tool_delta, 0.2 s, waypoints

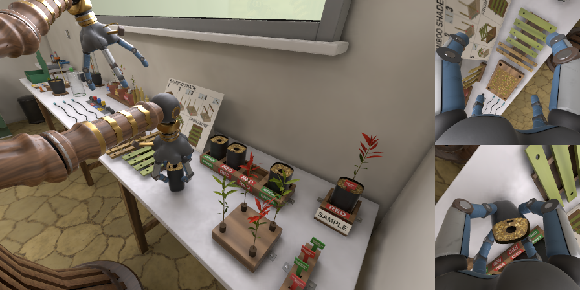R -144 484 593, -2 97 24, 64 -17 75, 71, tips 0 -44 178, 45 0 177, 0 46 178, -45 0 177. L -383 194 829, 24 95 22, 50 8 -86, 195, tips 0 110 179, 110 0 179, 0 -110 179, -110 0 179. Base. Camera 561, 1 53 85, 100 -2 0

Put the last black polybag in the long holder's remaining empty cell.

R501501496500500500484t500508497i488500496m500486495r513500495 L500500500 B500500500
